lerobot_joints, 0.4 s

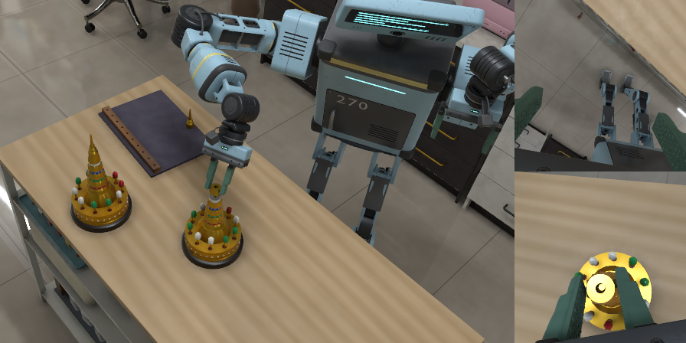R joints -41 126 65 110 -106 66 66, 574 -289 234, 55 -4 -83, -9 -100 0, 30. L joints 8 143 43 108 144 -89 45, 364 234 427, 0 0 -100, 0 -100 0, 110. Torso joints 452. Base. Camera 1525 57 1356, -67 -17 -72, -34 94 9
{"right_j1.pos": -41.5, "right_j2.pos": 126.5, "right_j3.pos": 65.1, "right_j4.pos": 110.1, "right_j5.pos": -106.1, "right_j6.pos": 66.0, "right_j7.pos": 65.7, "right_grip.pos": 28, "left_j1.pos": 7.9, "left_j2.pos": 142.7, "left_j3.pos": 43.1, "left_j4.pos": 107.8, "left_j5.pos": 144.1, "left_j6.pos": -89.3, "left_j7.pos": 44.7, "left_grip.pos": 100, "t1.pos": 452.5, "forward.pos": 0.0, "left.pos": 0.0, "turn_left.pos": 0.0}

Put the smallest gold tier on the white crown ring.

{"right_j1.pos": -42.5, "right_j2.pos": 126.7, "right_j3.pos": 64.3, "right_j4.pos": 109.7, "right_j5.pos": -106.4, "right_j6.pos": 65.0, "right_j7.pos": 65.9, "right_grip.pos": 19, "left_j1.pos": 7.9, "left_j2.pos": 142.7, "left_j3.pos": 43.1, "left_j4.pos": 107.8, "left_j5.pos": 144.1, "left_j6.pos": -89.3, "left_j7.pos": 44.7, "left_grip.pos": 100, "t1.pos": 452.4, "forward.pos": 0.0, "left.pos": 0.0, "turn_left.pos": 0.0}
